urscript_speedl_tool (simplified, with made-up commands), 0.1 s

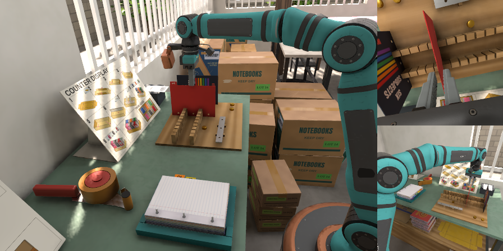R -5 376 1003, 0 100 -3, -19 -3 -98, 13. Base. Camera 1369, -3 51 86, 100 5 0

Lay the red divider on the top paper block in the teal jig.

speedl(in_tool([-0.002, 0.000, 0.072, 0.00, 0.00, 0.00]), a=5)
rq_move(226)
set_base([0.000, 0.000, 0.00])
